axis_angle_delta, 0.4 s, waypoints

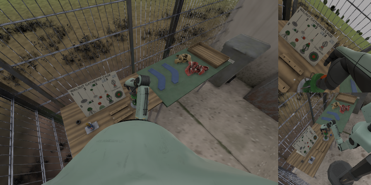R 591 9 223, 0 0 -100, 82 58 0, 37, tips 20 14 149, 20 89 150, 8 52 89, -14 49 79. Base. Camera 99 -8 929, 56 -6 -83, -10 -99 0

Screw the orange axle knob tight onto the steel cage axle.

position: 3.2 0.0 0.0; rotation: 0.92 -0.40 0.05 0.1; gripper: 2.5; thumb: 0.0 1.2 -0.1; index: 0.0 0.0 -0.1; middle: 0.0 0.0 0.0; ring: 0.0 0.0 0.0
base: 0.0 0.0 0.0
